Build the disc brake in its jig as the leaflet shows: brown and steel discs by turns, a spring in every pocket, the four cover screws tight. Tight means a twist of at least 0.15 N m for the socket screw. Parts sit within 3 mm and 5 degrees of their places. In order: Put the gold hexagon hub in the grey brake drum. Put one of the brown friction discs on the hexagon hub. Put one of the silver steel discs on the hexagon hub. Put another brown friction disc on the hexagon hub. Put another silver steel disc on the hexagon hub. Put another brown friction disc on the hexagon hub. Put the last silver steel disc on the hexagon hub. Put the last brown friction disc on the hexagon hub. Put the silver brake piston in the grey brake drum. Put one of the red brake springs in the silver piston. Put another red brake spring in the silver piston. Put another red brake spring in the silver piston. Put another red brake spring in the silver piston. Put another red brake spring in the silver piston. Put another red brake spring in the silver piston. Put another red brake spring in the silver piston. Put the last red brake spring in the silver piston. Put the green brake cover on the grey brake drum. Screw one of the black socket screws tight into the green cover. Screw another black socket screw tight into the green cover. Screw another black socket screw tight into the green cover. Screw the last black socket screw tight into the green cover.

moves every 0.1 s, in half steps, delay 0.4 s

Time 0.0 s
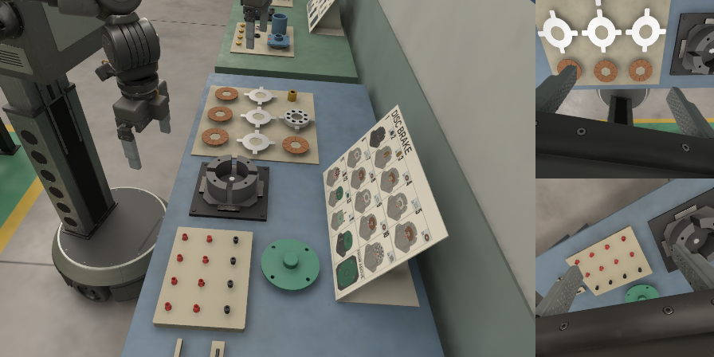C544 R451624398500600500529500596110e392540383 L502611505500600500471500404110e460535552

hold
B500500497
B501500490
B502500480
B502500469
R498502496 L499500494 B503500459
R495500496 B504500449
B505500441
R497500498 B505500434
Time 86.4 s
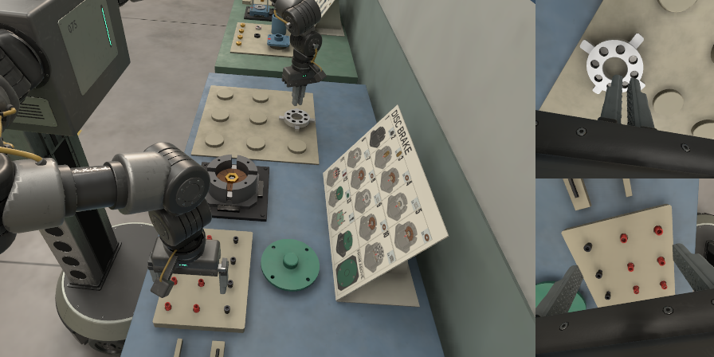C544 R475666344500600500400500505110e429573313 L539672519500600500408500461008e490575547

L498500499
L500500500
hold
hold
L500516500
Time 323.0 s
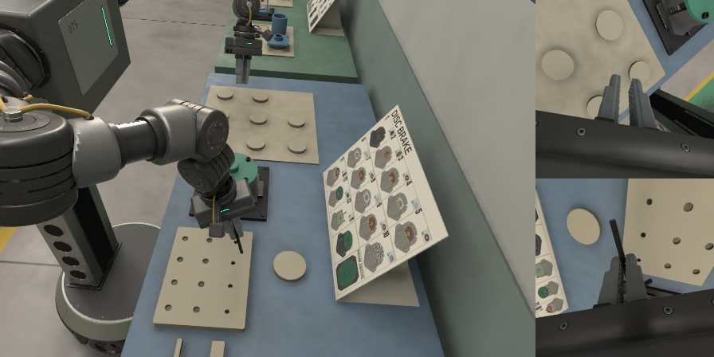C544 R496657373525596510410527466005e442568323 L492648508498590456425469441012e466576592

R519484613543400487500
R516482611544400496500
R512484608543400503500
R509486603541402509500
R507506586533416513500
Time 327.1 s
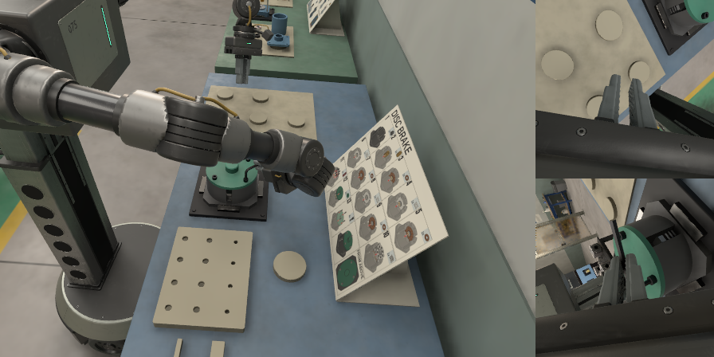C544 R506663433446550568532587461005e477592371 L492648508498590456425470441012e466576592

R502502497500514500500
R506502492502524501500
R509500489502530501500
R508500486500534500500
R508500483498534499500
R509500482499534502500
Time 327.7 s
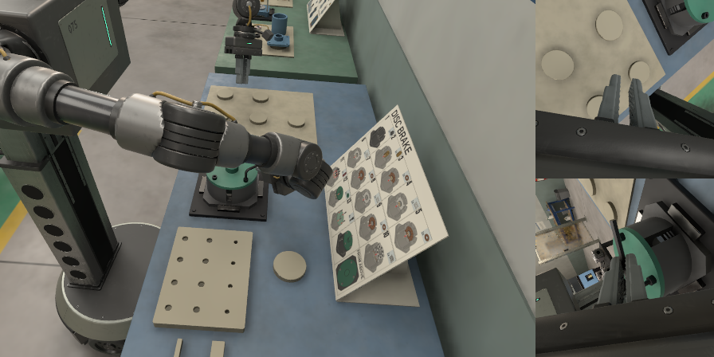C544 R506664432451550571529587459005e476593369 L492648508498590456425469441012e466576592

R507500481499532502500
R505500484499522502500
hold
hold
hold
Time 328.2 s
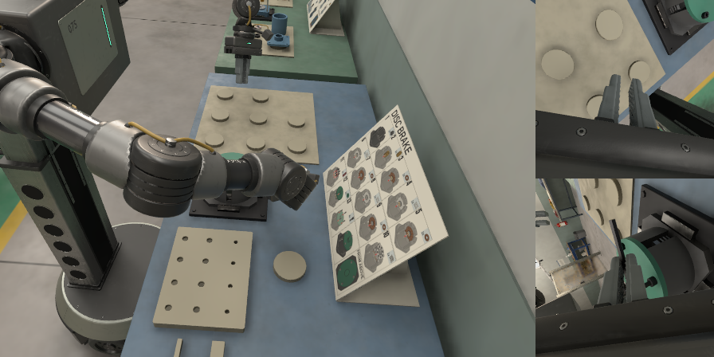C544 R508664431472549582518587454005e469597351 L492648508498590456425469441012e465576592

hold
R500500497500490503500
R498496503499480502500
R496484505499482502500
R496468505
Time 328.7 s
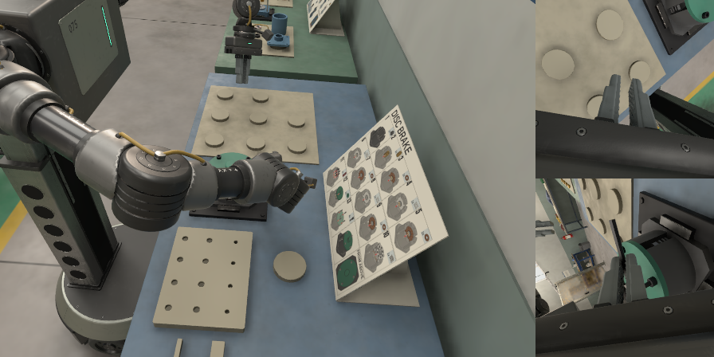C544 R508664430478549584516587453005e466599346 L492648508498590456425469441012e465576592

R492460507
R485462513
R475478526500504500500 L497500500
R465492539500506500500e486506479
R456500547502508501500e489510479
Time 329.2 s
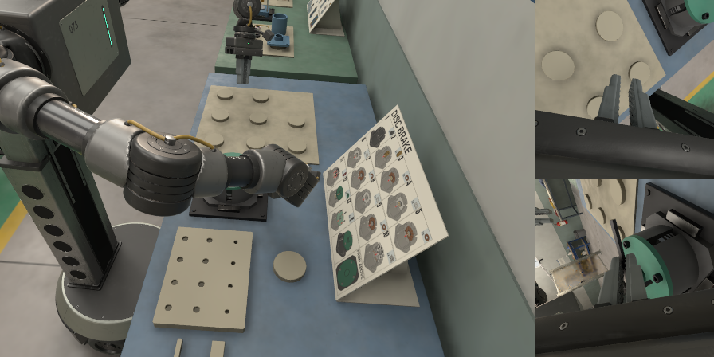C544 R507660431469549581519587454005e469595351 L493648508498590456425469441012e466575592

R452498552502508501500e488512483
R450500552500508500500e488518486
R452500549501508498500 L501498498
R457504543501508498500 L501498498
R465512536500506500500
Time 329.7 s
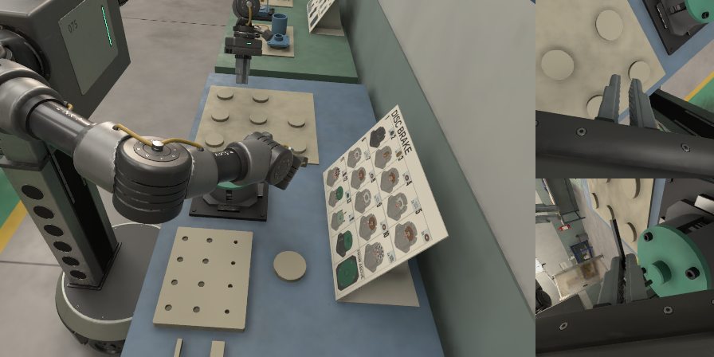C544 R499656439473549583517587454005e466594346 L492648508498590456425469441012e465575592

R480524520
R493530509
R500524503
R500512500
R500504500500502500500
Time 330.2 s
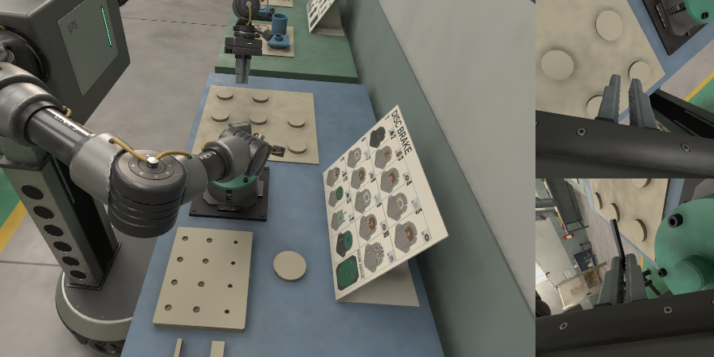C544 R489658450478550584515587453005e464599344 L492648508498590456425470441012e466576592

R498500499
hold
hold
hold
R499502502498500499500
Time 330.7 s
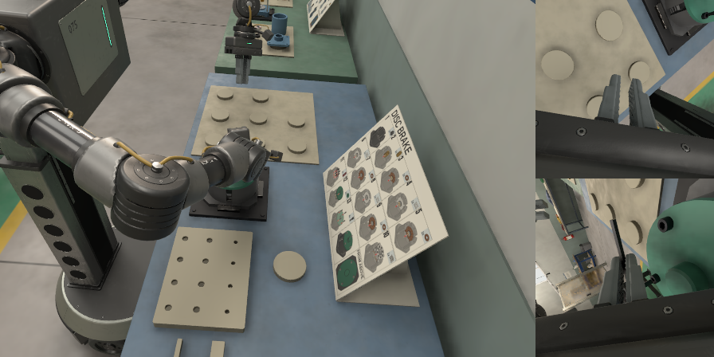C544 R489662451478549584514587453005e464602345 L492648508498590456425469441012e466576592

R499504504497500498500
R498506503
hold
R500502497
R502500497
R502500497
R503500500
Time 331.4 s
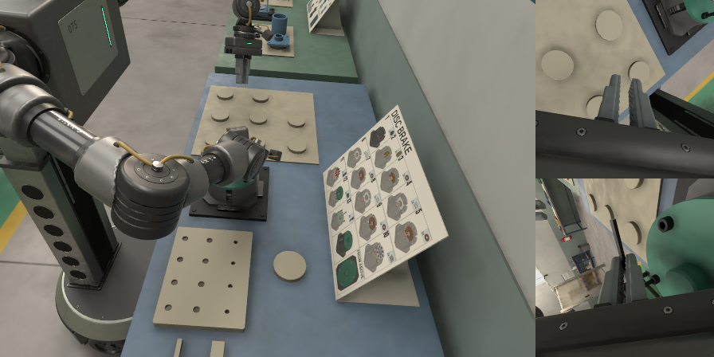C544 R488662451479551584515586451005e465602345 L492648508498590456425469441012e466576592

R502500501
R499500504500500497500
R499502502
R498504499
R500506497
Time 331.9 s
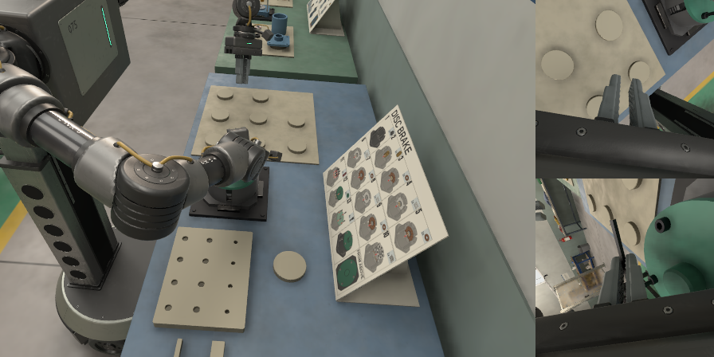C544 R489663451479551584515586451005e465602345 L492648508498590456425470441012e466576592

hold
hold
R498502499
R497498500
hold
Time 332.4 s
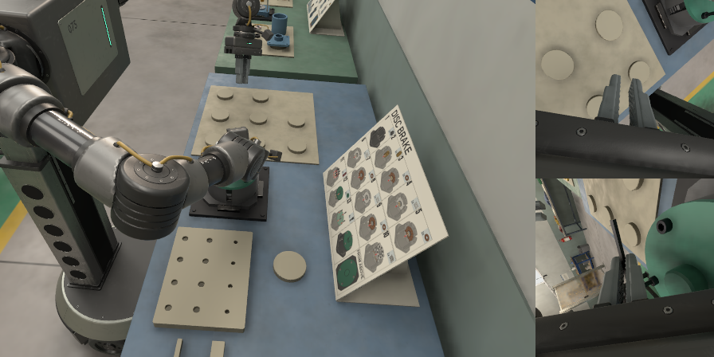C544 R489663451480551584516586452005e465602345 L492648508498590456425470441012e466576592

hold
R500500497
hold
R502502497
R503500500
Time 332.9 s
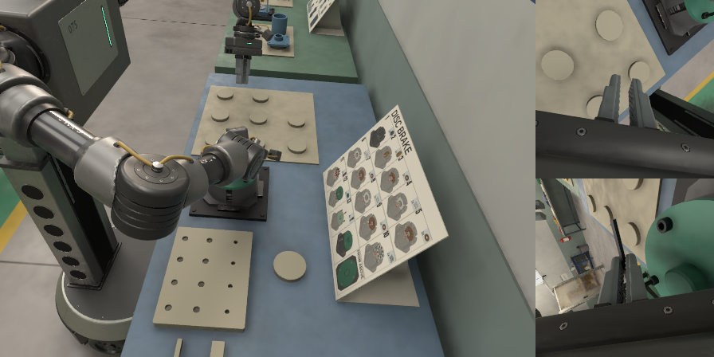C544 R488663451480551583516586451005e465602345 L492648508498590456425469441012e466576592

R502500501
R500500503
R499504502
R497506500
R498506499
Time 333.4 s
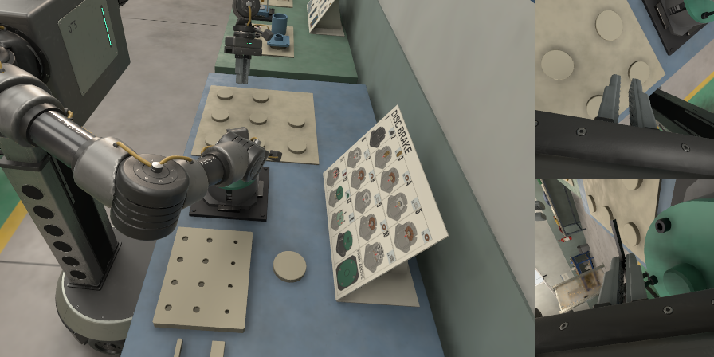C544 R489663451480551584516586451005e464602345 L492648508498590456425470441012e466576592

hold
hold
R497502500
R497498500500500500500
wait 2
R498502499
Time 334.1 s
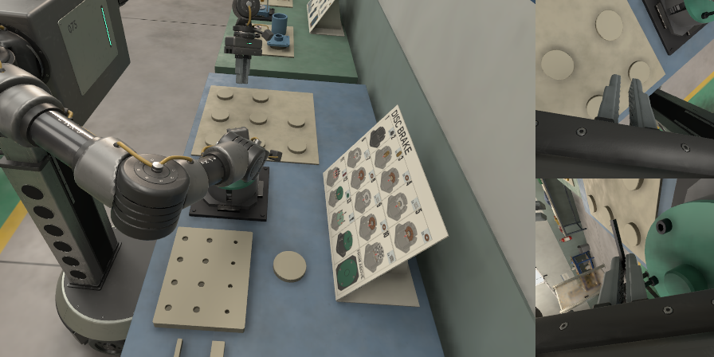C544 R489663451480551584516586452005e465602345 L492648508498590456425470441012e466576592

R500502497
hold
R501500498
R502500501
R500500503
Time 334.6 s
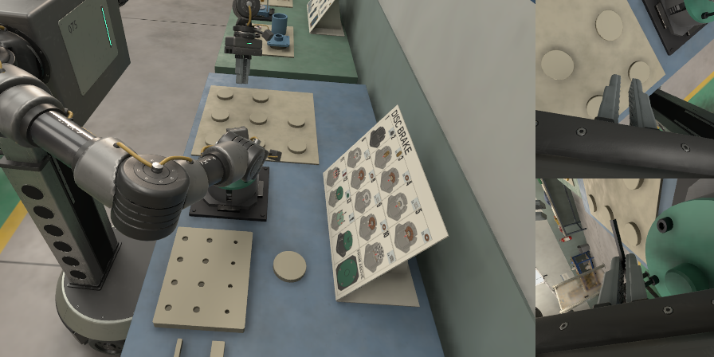C544 R488663451480551584516586452005e464602345 L492648508498590456425469441012e466576592

R499502502
R500504500
hold
R500502500501500498500
R500500500
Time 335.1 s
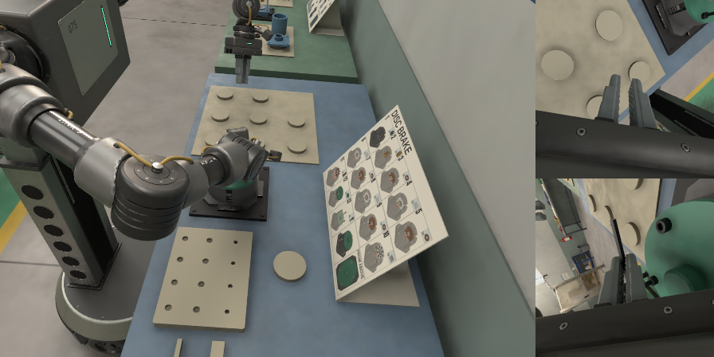C544 R489663451479551584516586452005e465603345 L492648508498590456425470441012e466576592

hold
hold
R501500498500506500500
R501502496500512500500
R503502490500522500500
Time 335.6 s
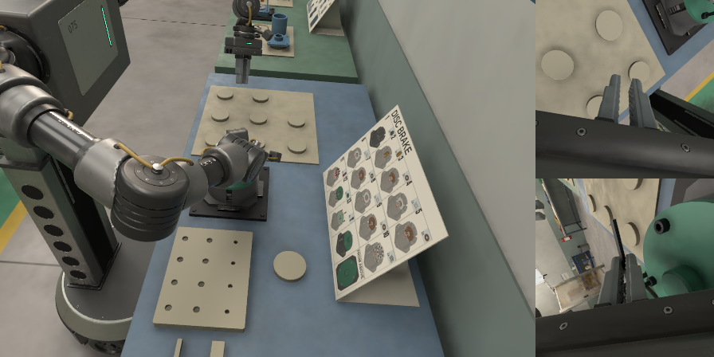C544 R488663451480550584516586452005e464603345 L492648508498590456425470441012e466576592

R504500485500530500500
R503498482500534500500e465510457
R502498481500536500500e467508461
R502500481502534501500
R500500480500530503500
R499500484500520503500
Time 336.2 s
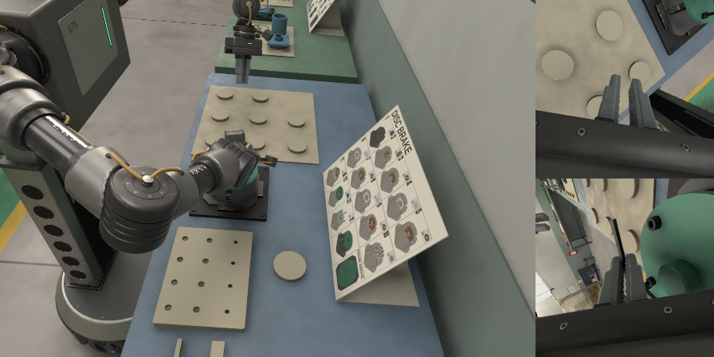C544 R489664450491550586510586450005e460606340 L492648508498590456425469441012e466576592

hold
hold
hold
hold
R500500497499490502500
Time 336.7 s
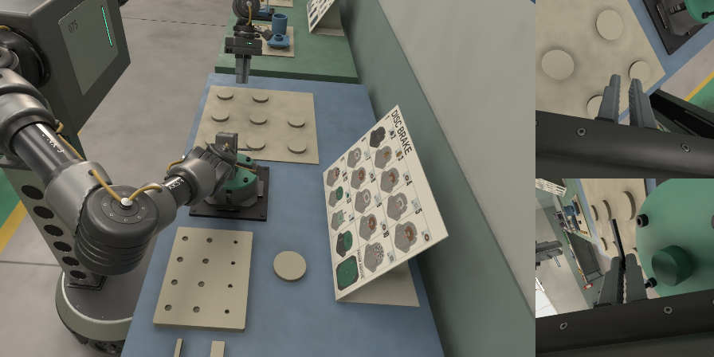C544 R489664448514550586498587450005e454609334 L492648508498590456425469441012e465576592

R498496503500482500500
R499482504500482500500
R503468502
R517468501500492500500
R533480503500488500500
R554490506500482500500 L499500502
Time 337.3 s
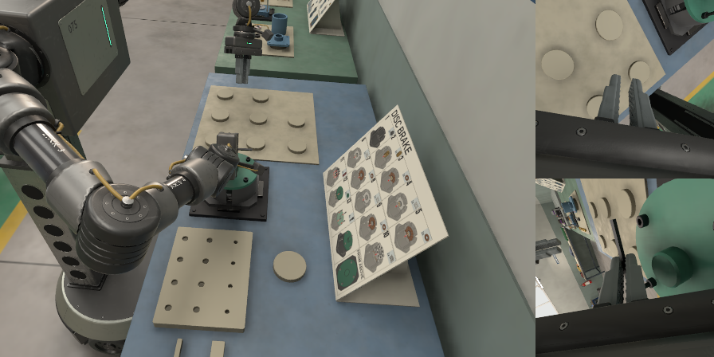C544 R489664448509550586500587450005e455608335 L492648508498590456425470441012e466576592

R565498505500480500500
R570500504500480500500
R564502502500482500500 L500500500
R547510501500486500500 L500500497
R527520498498492499500
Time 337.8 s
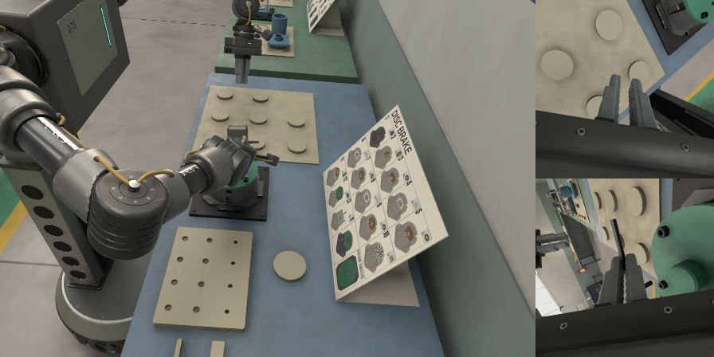C544 R495658448500550587505587450005e460603339 L492648507498590456425470441012e466576592

R511520499
R503510500
hold
hold
R500500500
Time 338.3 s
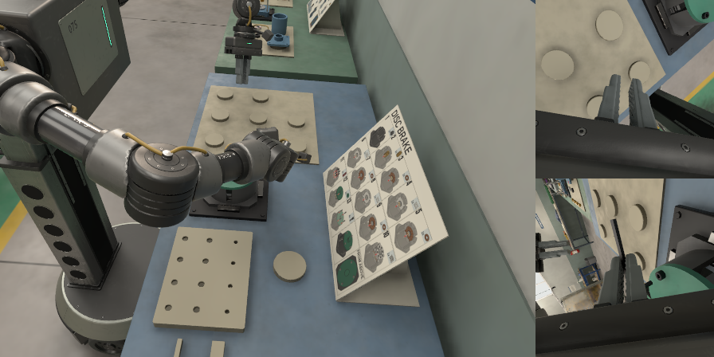C544 R509660449487550586512587452005e468601351 L492648508498590456425470441012e466576592

hold
hold
hold
R499502502498502499500
R498504503495504496500
R498504503495504496500
